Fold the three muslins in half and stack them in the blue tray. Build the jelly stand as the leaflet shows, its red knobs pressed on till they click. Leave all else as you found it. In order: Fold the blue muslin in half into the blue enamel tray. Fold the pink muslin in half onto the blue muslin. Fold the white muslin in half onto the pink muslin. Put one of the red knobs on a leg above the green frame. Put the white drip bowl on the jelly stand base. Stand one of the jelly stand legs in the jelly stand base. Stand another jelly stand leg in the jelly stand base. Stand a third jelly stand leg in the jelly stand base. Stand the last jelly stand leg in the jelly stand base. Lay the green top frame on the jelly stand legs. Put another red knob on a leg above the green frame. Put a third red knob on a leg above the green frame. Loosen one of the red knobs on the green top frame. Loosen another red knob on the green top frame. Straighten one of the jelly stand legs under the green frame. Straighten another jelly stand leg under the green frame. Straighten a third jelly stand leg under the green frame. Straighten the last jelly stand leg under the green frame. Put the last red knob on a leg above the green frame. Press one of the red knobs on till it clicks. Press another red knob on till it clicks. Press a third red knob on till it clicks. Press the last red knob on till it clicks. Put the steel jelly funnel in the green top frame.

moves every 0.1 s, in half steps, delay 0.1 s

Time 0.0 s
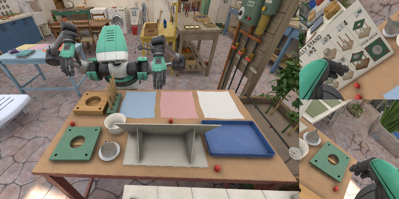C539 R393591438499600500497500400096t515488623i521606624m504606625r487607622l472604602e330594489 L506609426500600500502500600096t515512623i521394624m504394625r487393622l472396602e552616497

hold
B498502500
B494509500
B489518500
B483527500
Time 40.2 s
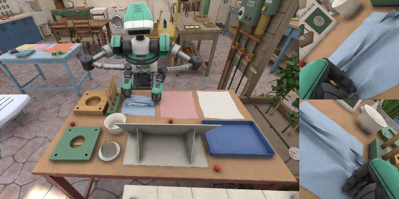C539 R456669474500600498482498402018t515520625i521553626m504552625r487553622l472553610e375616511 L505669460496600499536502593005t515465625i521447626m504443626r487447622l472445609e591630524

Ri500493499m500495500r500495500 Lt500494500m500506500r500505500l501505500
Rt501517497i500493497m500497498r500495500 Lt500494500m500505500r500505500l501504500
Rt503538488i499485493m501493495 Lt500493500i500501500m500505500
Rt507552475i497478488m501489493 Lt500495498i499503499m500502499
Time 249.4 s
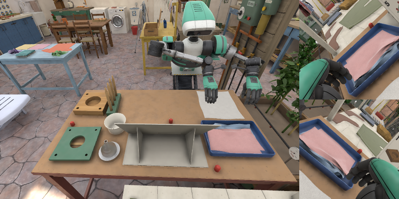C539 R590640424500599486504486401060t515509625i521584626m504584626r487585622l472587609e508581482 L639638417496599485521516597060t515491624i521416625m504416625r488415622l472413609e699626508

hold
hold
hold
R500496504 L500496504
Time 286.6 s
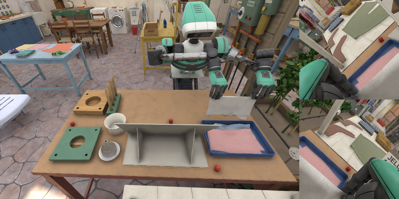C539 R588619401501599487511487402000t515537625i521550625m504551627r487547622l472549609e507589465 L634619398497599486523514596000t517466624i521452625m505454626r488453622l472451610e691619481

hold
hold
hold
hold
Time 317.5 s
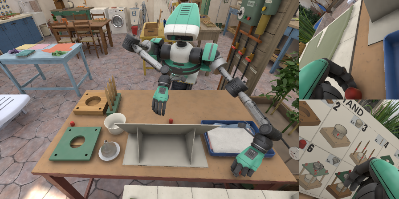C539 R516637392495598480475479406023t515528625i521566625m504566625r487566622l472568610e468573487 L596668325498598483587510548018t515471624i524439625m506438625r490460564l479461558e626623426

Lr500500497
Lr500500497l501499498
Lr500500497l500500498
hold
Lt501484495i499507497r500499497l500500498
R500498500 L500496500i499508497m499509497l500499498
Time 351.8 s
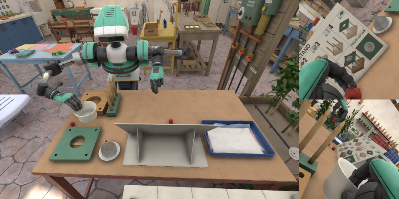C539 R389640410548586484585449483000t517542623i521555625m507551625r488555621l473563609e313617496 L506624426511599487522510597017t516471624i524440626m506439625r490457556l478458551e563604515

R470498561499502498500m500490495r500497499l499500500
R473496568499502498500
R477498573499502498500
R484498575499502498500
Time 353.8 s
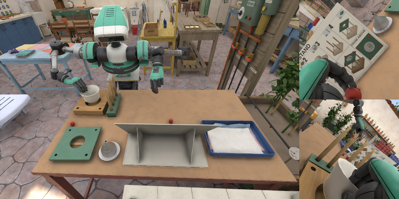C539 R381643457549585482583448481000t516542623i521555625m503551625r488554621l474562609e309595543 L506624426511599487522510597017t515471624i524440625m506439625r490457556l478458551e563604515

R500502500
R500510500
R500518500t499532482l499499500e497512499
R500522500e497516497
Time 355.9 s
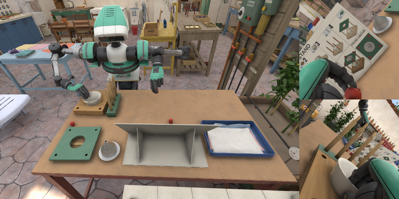C539 R381656457549585482583448481000t516540624i522555626m504552625r488554621l474561609e308599539 L506624426511599487522510597017t515471624i524440625m506439625r490457556l478458551e563604515

Rt499499500i499502500m500502500r500502500l500502500
Rt499499499i499502499m500503499r500503500l500503500
R500500500t500499499i500503500m500503500r500503500l500504500
Rt500492500i500508500m500510501r500508500l499508500
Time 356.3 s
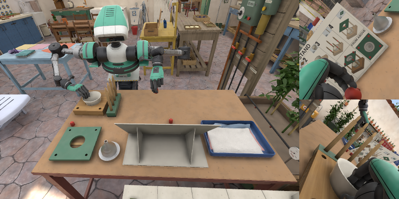C539 R381656457549585482583448481004t515538623i520558625m504555624r488557621l474564609e308599540 L506624426511599487522510597017t515471624i524440625m506439625r490457556l478458551e563604515

Rt500490500m500510500r500508500l499508500
Rt500492501m500508500r500507500l499504500
Rl499499500
Rl499497500
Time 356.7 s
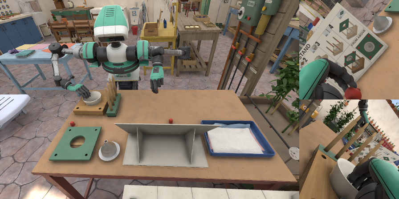C539 R381656457549585482583448481019t515531624i521565625m504564625r488565621l473571609e308599539 L506624426511599487522510597017t515471624i524440625m506439625r490457556l478458551e563604515

Rt499496501
hold
Rt499495501
hold
Rt500495501
Rt500494501
R498500501
R496490501 Lt503480494i498510497
R493476503501500502500t499493502
R493454503500498506500t500497501
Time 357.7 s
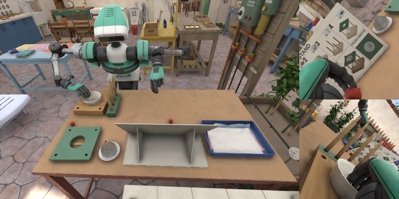C539 R381656457549585482583448481022t515528624i521565625m504565625r488566621l472568609e308599540 L506624426511599487522510597017t515471624i524440625m506439625r490457556l478458551e563604515

R494438502502494510500t500502500
R499430496501488515500t500504499
R506428487503484520500
R518432474505482524500
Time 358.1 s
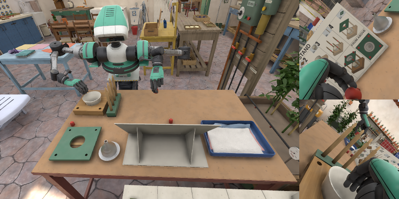C539 R380643457543589485588455485023t515527625i521565625m504565625r488566621l472568609e308597540 L506623426511599487522510597017t516471624i524440626m506439625r490457556l478458551e563604515

R528436466506482526500t500501500
R535440458505482524500
R539440457503482525500
R542440458503484525500
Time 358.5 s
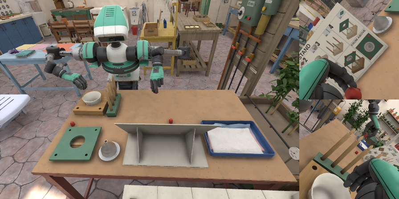C539 R384632452530595492595470495022t515528625i521565625m504565625r488566621l472568609e306602526 L506624426511599487522510597017t516471624i524440626m506439625r490457556l478458551e563604515

R547438461503484525500
R552440463504484522500
R557440465504484522500e557498369
R558446467502486521500e561482386
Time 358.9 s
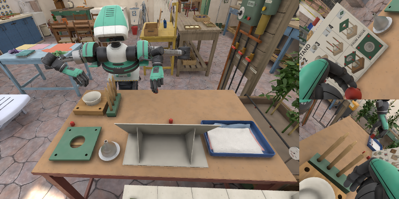C539 R394618443513599498599487507022t515528625i521565625m504565625r488566621l472568609e315608491 L506624426511598487522510597017t516471624i524440626m506439625r490457556l478458551e563604515

R553452471500488517500e562476405
R543466477501490513500e551478433 Lt501480493i498510496m500509496
R528474485501492508500
R514486492
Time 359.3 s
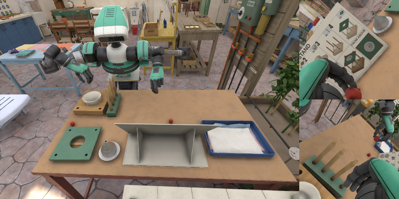C539 R402610438502600500599498514022t515528625i521565625m504565625r488566621l472568609e323605478 L507624426511599487522510597017t516471624i524440626m506439625r490457556l478458551e563604515

hold
R500500500500500500500
hold
hold
Rt500499500i501502500m500501500
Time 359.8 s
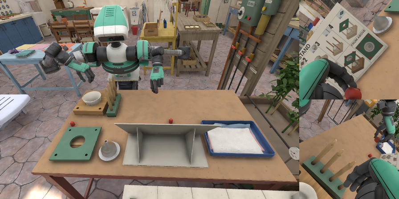C539 R404608437500600500599500516022t515528625i521565625m504565625r488566621l472568609e326603475 L506624426511599487522510597017t516471624i524440625m506439625r490457556l478458551e563604515

Rt500491502i501512503m500507502r500495498l501499500
Rt500476502i502527502m501520503r501482485l503487495
Rt500466499i502531499m502532501r502473464l507472478
Rt500470496i502527496m503532498r502481453l506473460
Rm502521497l503487460
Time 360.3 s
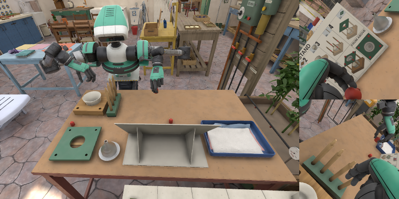C539 R404608437500600500599500516078t515500626i523595627m505591628r489541594l478545594e326603475 L506624426511599487522510597017t516471624i524440625m506439625r490457556l478458551e563604515

Rr500503485l500499478
Rr500500497l499502492
Rm500501500r500500498l500501497
Rr500500498
Rr500501497l500500498
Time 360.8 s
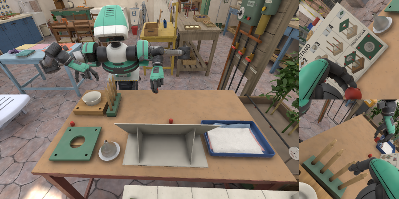C539 R404608437500600500599500516096t515488623i524606624m506606625r490540568l479540561e326603475 L506624426511599487522510597017t516471624i524440625m506439625r490457556l478458551e563604515

Rr500500498
hold
Rr500500499
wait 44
R507500497t500509502i500497501m500496500
R515498494t500515502i500491501m500490500
R524498491t500516501i500489501m500487500
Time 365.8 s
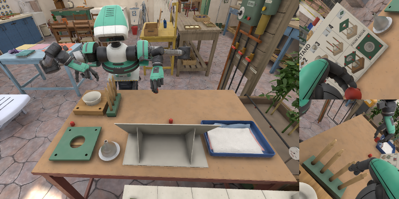C539 R405608437500600500599500516096t515490623i524605625m506605625r490540566l478539560e326603475 L506624426511599487522510597017t516471624i524440625m506439625r490457556l478458551e563604515

R532498488t500512500i500489500m500487500
R539498485t500510500i500490500m500488501
R545498483t500512500i500489500m500488500
R547498482t500508500i500489500m500488500
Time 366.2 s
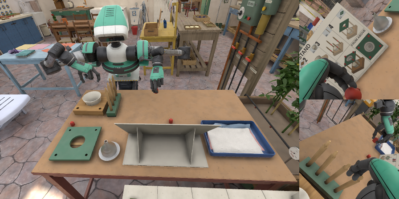C539 R412608434500600500599500516063t515510625i524588626m506587626r490540566l478539560e332603469 L506624426511599487522510597017t516471624i524440625m506439625r490457556l478458551e563604515

R547500482i500489500m500488500
R547500484t500502500i500490500m500495500
R547500482t500502500i500495500m500496500
R547500482t500503500i500497500e534488478
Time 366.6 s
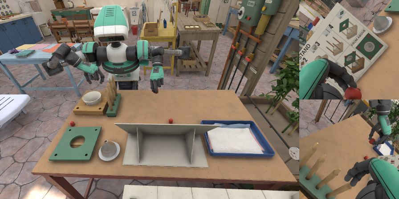C539 R420608431500600500599500516045t515516625i524576626m506575626r490540566l478539560e338602465 L506624426511599487522510597017t516471624i524440625m506439625r490457556l478458551e563604515

R547504482t500504500e535488480
R547510482t501509499i500495499m500495499r500500499l501500499
R541518484t500502500i500500499m500499500r500501500
R525532493i500501500m500501500r500500501
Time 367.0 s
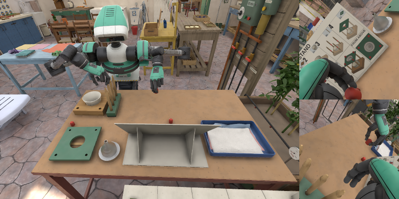C539 R431609426500600500599500516034t515523624i524571625m506571625r490540566l479539560e347601460 L506623426511599487522510597017t516471624i524440625m506439625r490457556l478458551e563604515

R509540496r500500501
R500546500
R498550501
R499548503
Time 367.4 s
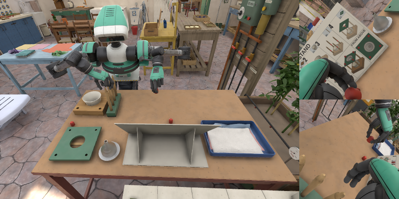C539 R433616425500600500599500516038t515521625i524573625m506573625r490540566l479539559e347604460 L506624426511599487522510597017t516471624i524440625m506439625r490457556l478458551e563604515

R501540502
R501528502e493506503
R500520500
R498510501
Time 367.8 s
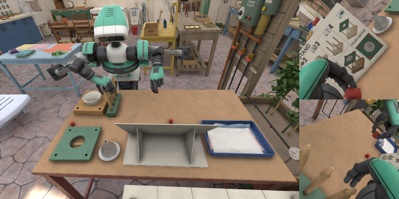C539 R433625426500600500599500516038t515521625i524573625m506573625r490540566l479539559e344608461 L506624426511599487522510597017t516471624i524440625m506439625r490457556l478458551e563604515

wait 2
R500498500
hold
Rt500506500i500495500m500495500 Lt502480494i497511496
hold
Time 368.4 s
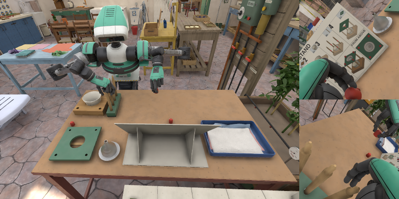C539 R433626426501600500599499516038t515521625i524573625m506573625r490540566l479539559e344608461 L506624426511599487522510597017t516471624i524440625m506439625r490457556l478458551e563604515

Rt500506500i500494500m500495500
Rt500505500i500494500m500495500
Rt500505500i500494500m500495500
Rt500505500i500494500m500495500
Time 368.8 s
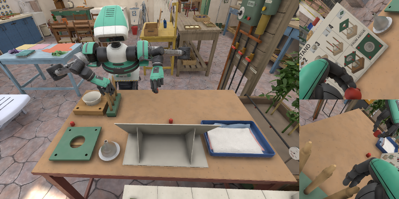C539 R433626425500600500599499516022t515528625i524565626m506566625r490540566l479539559e344608461 L506624426511599487522510597017t515471624i523440625m506439625r490457556l478458551e563604515

Rt500504500i500494500m500495500
Rt500505500i500494500m500495500
Rt500500499i500499500m500495500
Rt500500499m500495500
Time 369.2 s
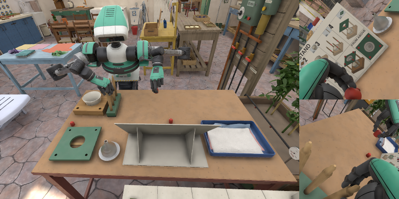C539 R433626426501600500599499516014t515532625i524560626m506561625r490540566l479539559e344608461 L506624426511599487522510597017t515471624i523440625m506439625r490457556l478458551e563604515

Rm500495500
Rm500495500
Rt501510498i499493498m500497498r500500499
Rt502519494i498489496m499493495r500500497l500500497
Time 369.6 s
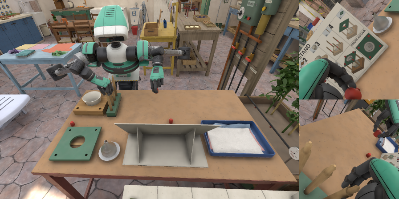C539 R433626425500600500599499516012t515531624i524560626m506554626r490540566l479539559e344608461 L506624426511599487522510597017t515471624i523440625m506439625r490457556l478458551e563604515

Rt503525491i498486495m499491494
Rt503518494i498488496m500495498r500500497
Rt503517494i497486495m500499500r500500497l501500498
Ri496484494m500502501r500500497l501501498
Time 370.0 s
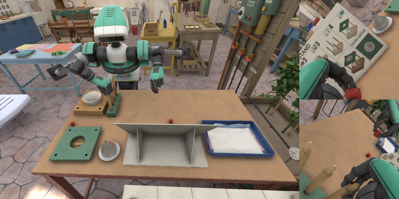C539 R433626426501600500599499516004t514536623i525561626m506549622r490540563l479539556e344608461 L506624426511599487522510597017t515471624i523440625m506439625r490457556l478458551e563604515

Rt504516494m500502501r500500497l501501498
Rr500500497l500500498
hold
Rr500501497l500500498
R500494500
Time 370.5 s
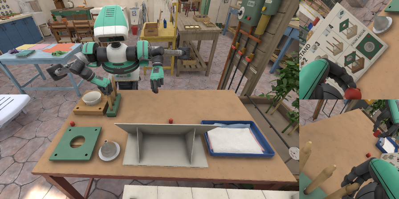C539 R433626426501600500599499516004t513536623i525561626m506549622r491540559l479540553e344608461 L506624426511599487522510597017t515471624i523440625m506439625r490457556l478458551e563604515

R500488500
R500478500t505516494i496483494m500502502r499501499l500501499 Lt501480494i499510496
R500474500
R500468500
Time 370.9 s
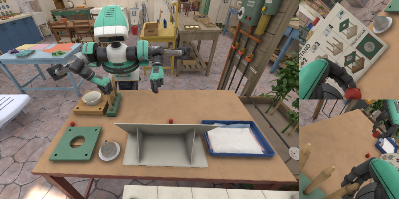C539 R433623425501600500599499516004t514536623i525561626m505550623r490541557l479541552e345607461 L506624426511599487522510597017t515471624i523440625m506439625r490457556l478458551e563604515

R500464500i496483493r500502499l500501499
R501462502499500503500
R501462502t506519493i496481492m501500500
R500464500t506521491i495480491m500499499
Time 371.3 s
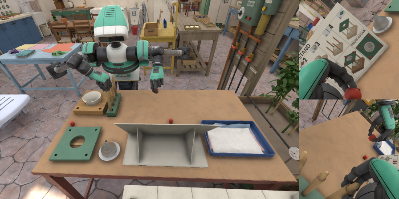C539 R433618425500600500599500516004t513536623i525561626m505550623r490543556l478542551e346604460 L506624426511599487522510597017t515472624i524441625m506439625r490457556l478458551e563604515

R500468500t506524490i495479491m500498499
R500480500
Ri496478491m500499500
Rt507522490i494478490
